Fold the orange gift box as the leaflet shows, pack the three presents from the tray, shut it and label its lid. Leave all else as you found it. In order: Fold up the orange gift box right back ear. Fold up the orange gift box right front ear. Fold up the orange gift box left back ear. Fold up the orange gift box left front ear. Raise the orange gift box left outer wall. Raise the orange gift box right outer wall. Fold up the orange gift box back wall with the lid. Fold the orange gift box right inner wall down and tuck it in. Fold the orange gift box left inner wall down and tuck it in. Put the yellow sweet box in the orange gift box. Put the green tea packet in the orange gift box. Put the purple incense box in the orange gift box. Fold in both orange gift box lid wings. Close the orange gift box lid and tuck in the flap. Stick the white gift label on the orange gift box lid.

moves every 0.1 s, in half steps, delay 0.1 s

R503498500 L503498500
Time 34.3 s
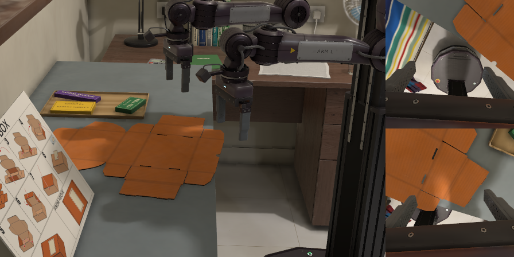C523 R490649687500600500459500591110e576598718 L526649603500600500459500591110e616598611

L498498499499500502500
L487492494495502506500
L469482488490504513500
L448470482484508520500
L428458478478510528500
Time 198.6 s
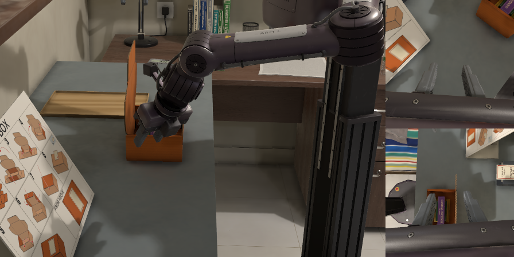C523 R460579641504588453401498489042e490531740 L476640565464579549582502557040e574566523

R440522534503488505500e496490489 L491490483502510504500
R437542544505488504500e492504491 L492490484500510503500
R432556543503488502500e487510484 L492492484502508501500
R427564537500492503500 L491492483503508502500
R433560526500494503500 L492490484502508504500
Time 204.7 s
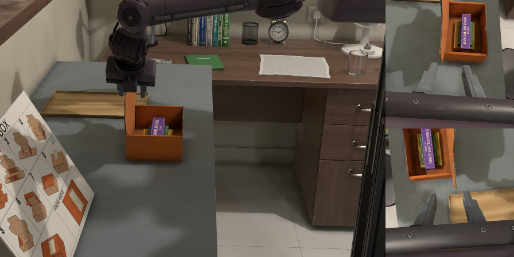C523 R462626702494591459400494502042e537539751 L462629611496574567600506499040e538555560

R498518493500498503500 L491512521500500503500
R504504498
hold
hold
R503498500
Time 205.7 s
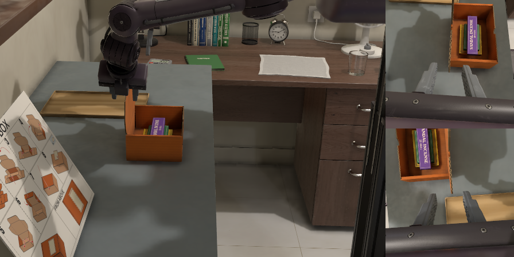C523 R461630701493591459400493501042e536541749 L459632615495574567600507499040e537556563

hold
R502500494500502500500 L508500496501498498500
R504504488500502497496 L511502496500494497497
R505518484 L511512506
R502530481 L507524521
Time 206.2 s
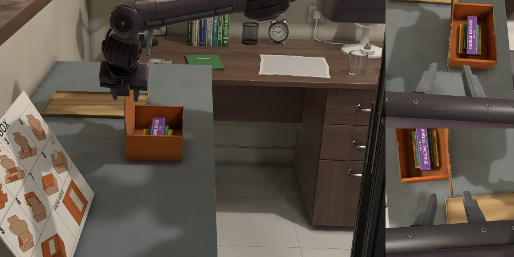C523 R461631699494591459400494502042e535542748 L460633614494574567600506502040e538557562

R499538482 L502530530
R498538486500500500496 L501530531
R502532488 L502526527500500500496
R503522490 L503518518
R503510492 L505506509
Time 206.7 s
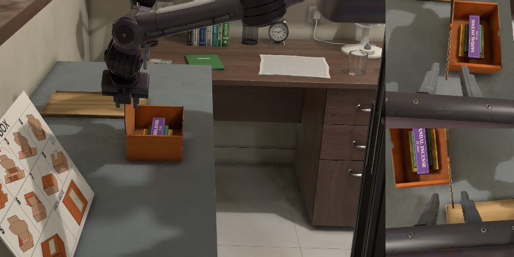C523 R460641695494591459400495502035e533547743 L460641621495574567600505501033e536561567

L506500502
hold
R504498501499502502496 L504498501500500500496
hold
R504500501500500500500 L506498502500500500496
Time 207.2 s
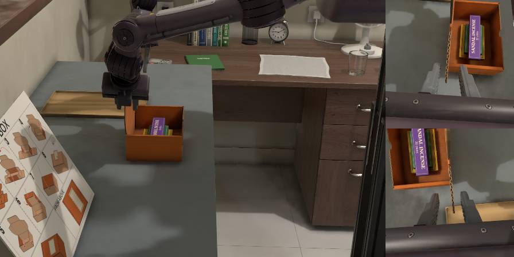C523 R460641694493591459400494503035e533548743 L460642622495574567600506502029e536561567

R504498501500498500496 L506498502
L504498501502500501496
R504498501500500500496
L506498499500500500496
R504498501500500500496
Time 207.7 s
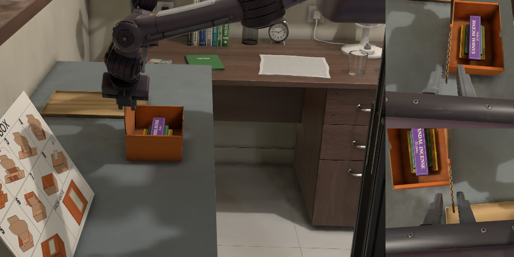C523 R460642694494591459400494502023e533548743 L460642622495574567600506502017e536562567

L506498502500500500496
R503498500500500500496
L504498501500500500497
R504498501500500500496
L504496501499500502497
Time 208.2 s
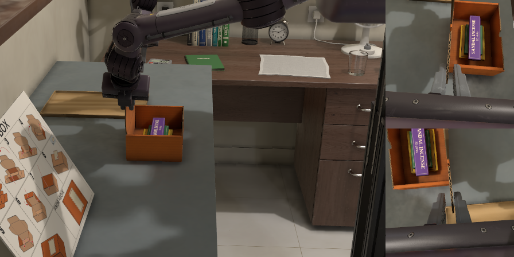C523 R460641694494591459400494502011e533548743 L460642622495574567600506502010e536562567

R504498501502500501497
L506498502500500500497
R504498501500500500497
hold
hold
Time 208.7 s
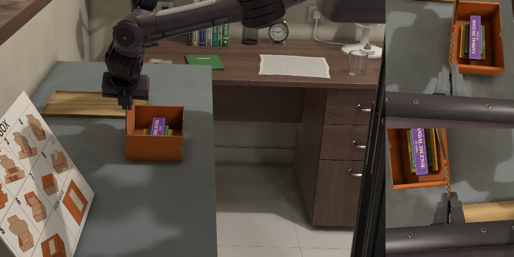C523 R460641694494591459400494502003e533548743 L460641622494574567600506501002e536561567

R503498500500502500500 L506498499500498500500
R506498499499510502500 L509500502500492500506
R511498499499518502506 L512500502501484498500
R514500498497526500500 L517502504503474500500
R515500497497532500500 L519502505503466500500
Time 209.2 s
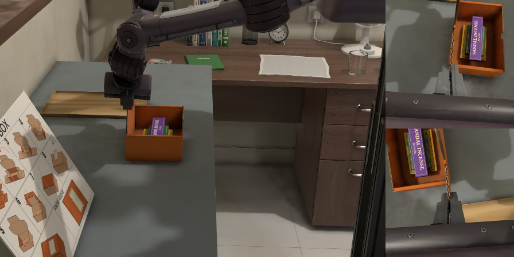C523 R461642694490591460401494512002e536549748 L461641622488574566599506510002e542565559

R517500495497536500500 L518500507503464500500
R515500494496536499500 L515500507503466500500
R515500494496534499500e510506516 L514500508503466500500
R513498493497536500500 L515500510503464500500
R513498493497536500500 L515500510503464500500
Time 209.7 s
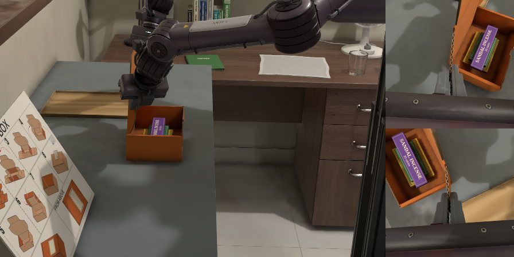C523 R465642693476590464410494543003e541551756 L464642623466573560590506543002e555570549

R515498491497534500500 L515500510503466500500
R515500491497536500500 L514500511504466501500
R513500490496536502500 L514502511503464502500e516510492
R513500490496534502500 L516502512505466504500e512512497
R514500488496534505500 L516502512505466504500
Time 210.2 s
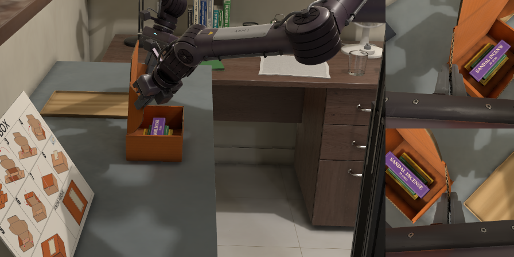C523 R468642691464589472430494571003e545554760 L468642625447571546570506571002e562574545

R514502488496536505500 L514502514503466505500
R514502488495534506500 L514502514505466507500
R514502488495532506500 L514504514505466507500
R516504487494534508500e496514489 L514504514504468508500
R514504486494534508500 L513504516505468509500
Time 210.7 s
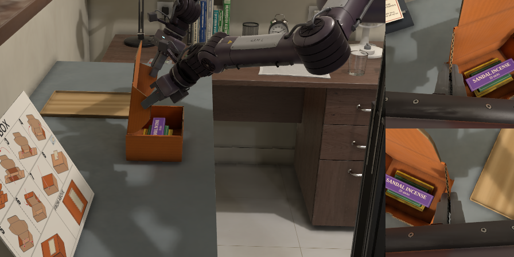C523 R471643688451586483458494591003e546558760 L471643628430566528542506591002e565580547

R514504486494532508500 L513504516507468511500
R513504487494532511500 L513506516507468511500
R514506488493532512500 L513506516508468512500
R516508487492530514500 L514508514507470513500e478524541
R516510487492528517500 L516512512506472518500
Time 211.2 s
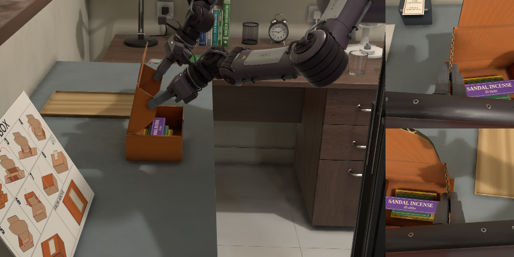C523 R474644685439579496490497599003e545565756 L474644631418557507511502599002e564588555

R517514488493524522500 L518516512508476522500
R519518489492518527500e494506488 L520520511506482525500
R522522492495510529500e479484481 L519522508505490529500
R522524495498504532500e462468462 L519524505502496532500
R521528499501498534500e448464433 L519526502498500534500
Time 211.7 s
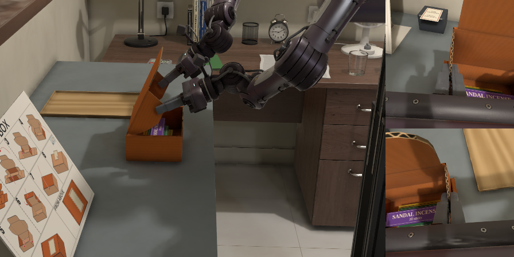C523 R479649682421562504508504600003e541564751 L479649633407535495493496600002e559596570

R519526502502496532500e447472412 L517526501495504535500
R513518503504496524500 L513518500497504526500e523530536
R507512498502496514500e488514457 L510510500498502516500e524524522
R507508498501498511500e512548492 L509506502498502512500e520520516
R508504503501500508500e519550505 L508504503498502509500e513512513
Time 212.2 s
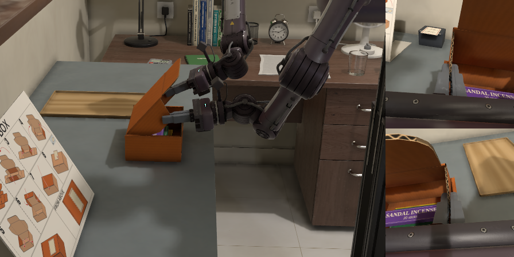C523 R482654682409542503505504600003e534564735 L482655633401512496495496600002e565604578

Re511526506
hold
hold
R501498498499500502518
R501498498
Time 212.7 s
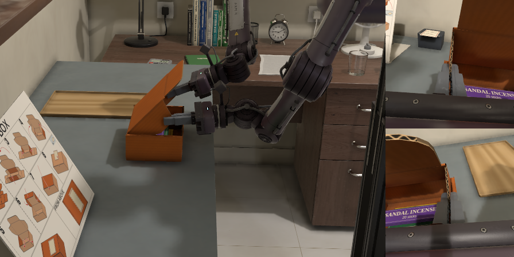C523 R483655683408540503505504600003e535567736 L483655633400509496496497600002e566605579

hold
hold
hold
hold
hold
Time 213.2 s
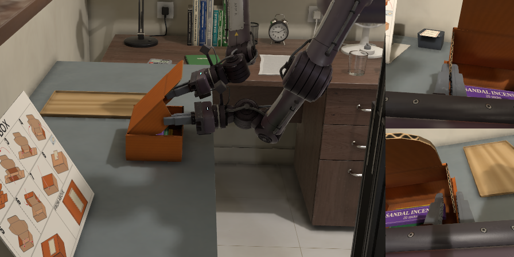C523 R483655683408539503505504600021e535567735 L483655633400509497496497600002e566605579

R509494502502498494500
R519486502502496484500
R532474505502496478500
R542464508504494475503
R536462519509486479500
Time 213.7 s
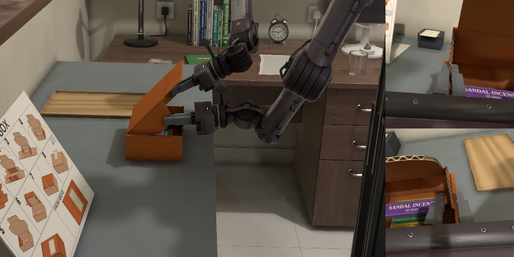C523 R489650684415553501502501600021e540564750 L483655633400509497496497600002e566605579

R522470533513480487504
R515476542516474492500e544472566
R512476546519470492500e561476574
R512472540519470492500e568484569
R511470532521470493505e566488558
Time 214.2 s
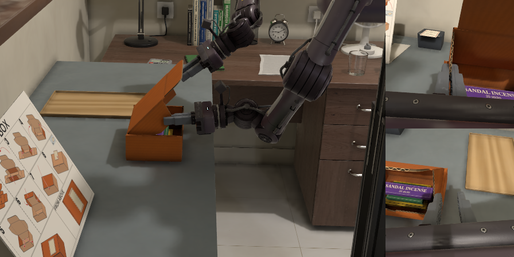C523 R493642694422561490477486596025e555556770 L483655633400509496496497600002e566604579

R509464517521468493500e553476545
R508460506521468493504
R507456498519470495500
R508456493521470493504
R506456489521470493500
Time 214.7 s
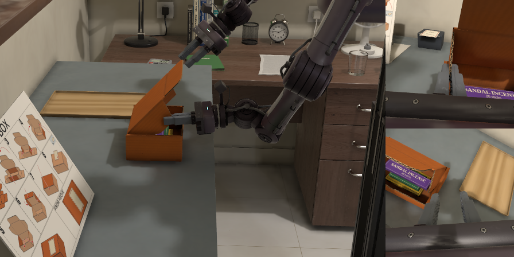C523 R495632696430569480449471581038e565549778 L483655633400509496496497600002e566604579

R506458487519470492505
R505464478519470492500
R503468467521470493507
R501474454521470493500e445468464
R498480445521470493507e435472453
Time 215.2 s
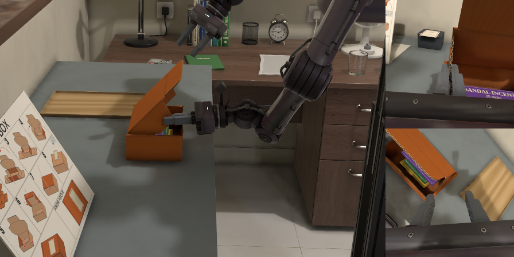C523 R495622689441577475426462556050e559541775 L483655633400509496496497600002e566605579

R496484438522470492500e429476441
R496484435522470492507e433472434
R489486430521470493500
R479490424519470495506
R464496417518472494500
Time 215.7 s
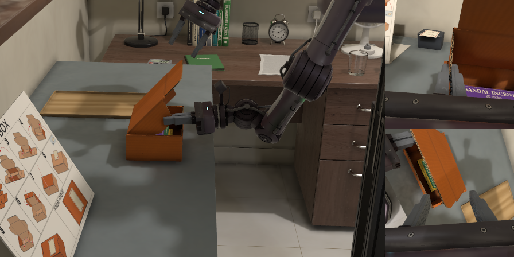C523 R491619671454585476412459524070e541535756 L483655633400509497496497600002e566604579

R451504414515476494505e443488395
R445508415514480496500
R445506418512480497500
R466508440510486497500
R491514467504492498500
